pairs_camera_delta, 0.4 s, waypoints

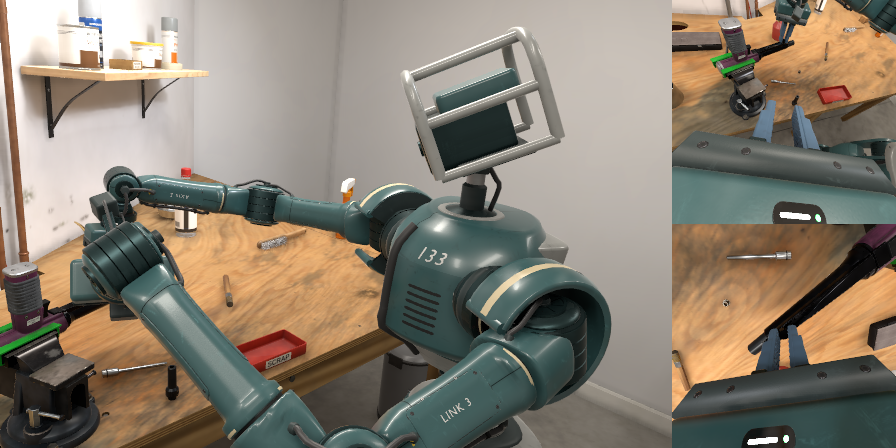R -466 117 1125, -21 94 28, -74 3 -68, 13. L -284 93 727, -35 27 90, 93 -2 37, 24. Base. Camera 636, 8 -96 -28

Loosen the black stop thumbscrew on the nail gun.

R: position x=-1 y=-1 z=-1 rotation rx=+6.0 ry=-27.2 rz=-7.6 grip=-6 | L: position x=+0 y=+0 z=+0 | base forward=+0 left=+0 turn_left=+0.0
